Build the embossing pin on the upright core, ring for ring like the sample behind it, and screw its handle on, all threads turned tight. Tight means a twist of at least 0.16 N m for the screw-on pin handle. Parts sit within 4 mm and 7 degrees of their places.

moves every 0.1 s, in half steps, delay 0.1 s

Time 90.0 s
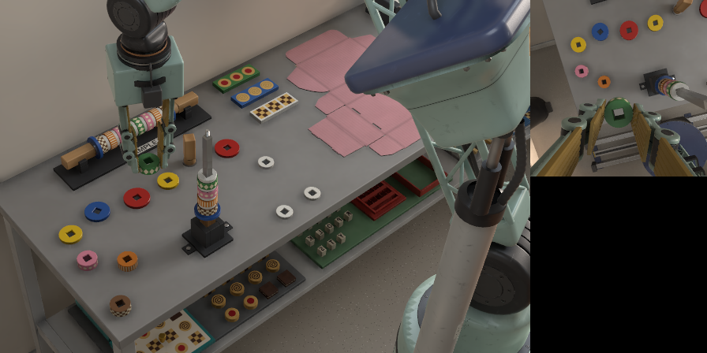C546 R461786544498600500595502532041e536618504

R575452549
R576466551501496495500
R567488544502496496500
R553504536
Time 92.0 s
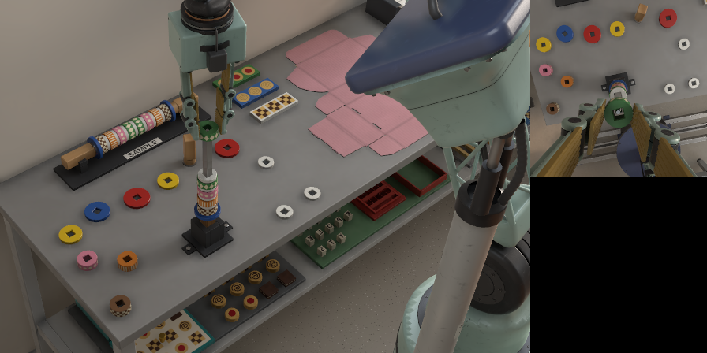C546 R486783560500600500593500537041e551613509

R500552500
R500566500
R500572500
R500566500
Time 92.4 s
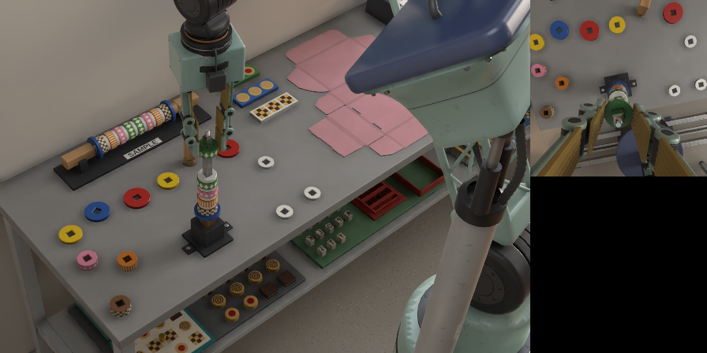C546 R486795560501600500593500537041e544617514

R500554500
R500540500
R499526498
R501518497
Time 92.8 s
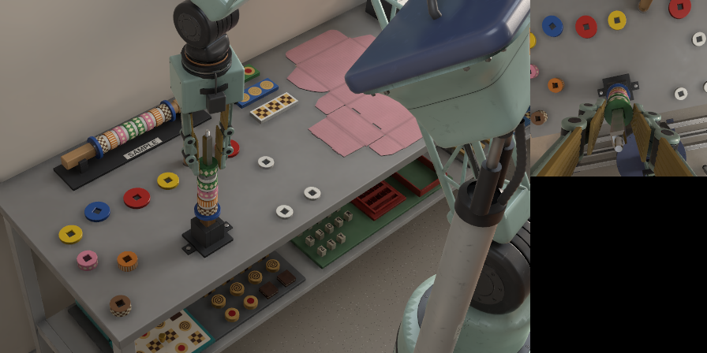C546 R486806560500600500593500537041e537623520

R500512500
R500508500498500501513
R500504500
R500502500500500500500
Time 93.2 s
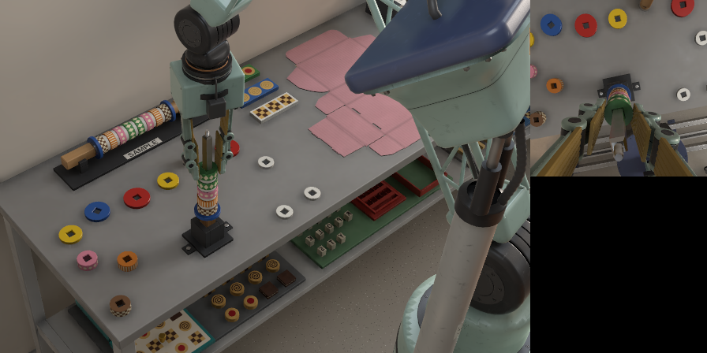C546 R486809560500600500593500537041e535624521

hold
hold
hold
hold
hold
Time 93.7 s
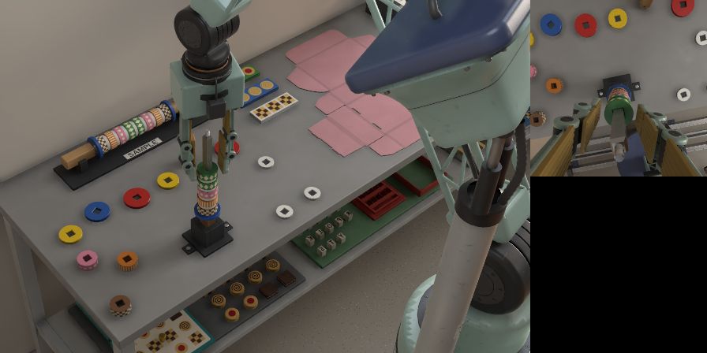C546 R485809560500600500593500537054e535624521

R497502511
R493506523
R491514544
R497524562500498500500
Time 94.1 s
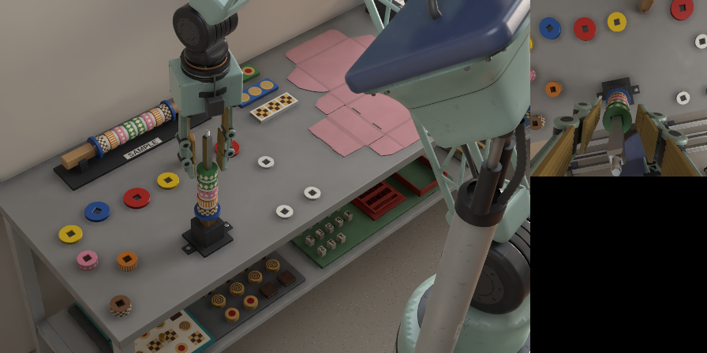C546 R485810563500600500593500537054e534625523

R519538572
R541548566501498502496
R562556552503496501500
R572560537
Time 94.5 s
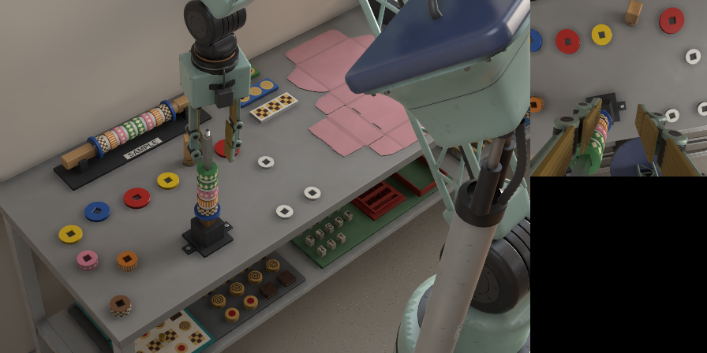C546 R490819578500600498592501539054e533632535

R576562523504496500500
R579562512
R577564506502498499500
R576564500502496499500
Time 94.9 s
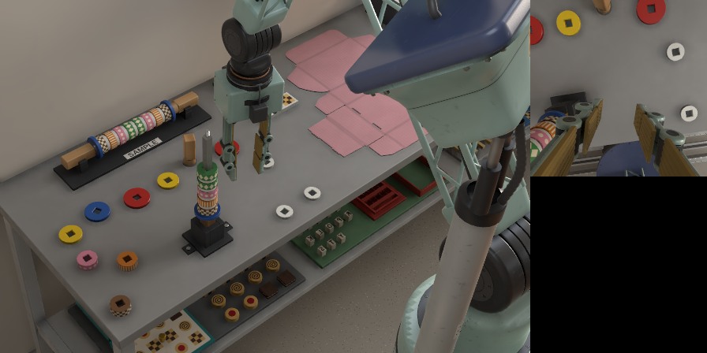C546 R506833583499600499591501541050e535638548

R575564493
R568560490
R557550490501498497500
R542540489501498497500
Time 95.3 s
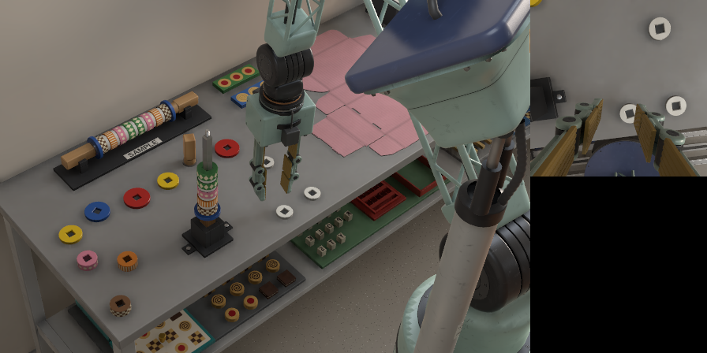C546 R522846582499600499591501543050e537646560

R527526491
R518516494
hold
R502502499
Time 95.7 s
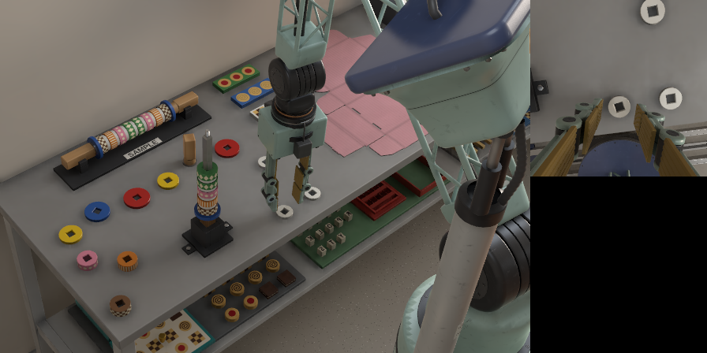C546 R528852580500600500590500543050e538650565

hold
hold
R500508500
R502518499
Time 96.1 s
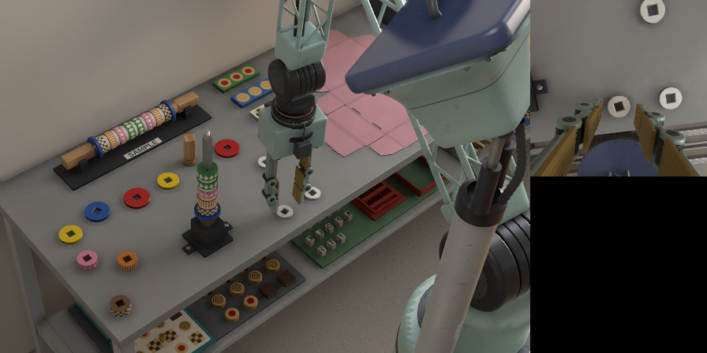C546 R528852580500600500590500543050e537650566

R500526500
R500526500
R500522500
R500516500
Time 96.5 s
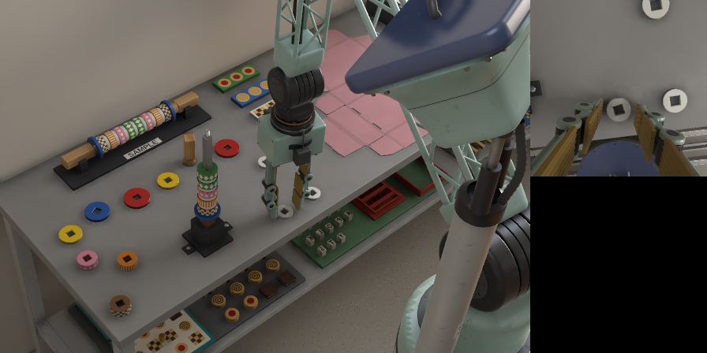C546 R528857580500600500590500543050e535655569

R500510500
R500508500500500500481
hold
R500502500
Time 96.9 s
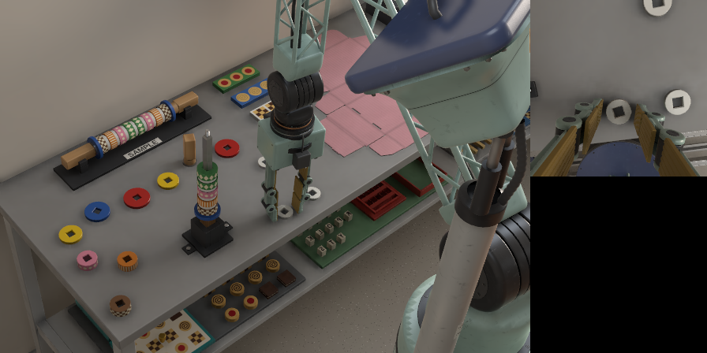C546 R528859580500600500590500543047e534657571

R500502500
hold
hold
R500502500500500500493
R500502500500500500504
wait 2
R500488500
R500472500
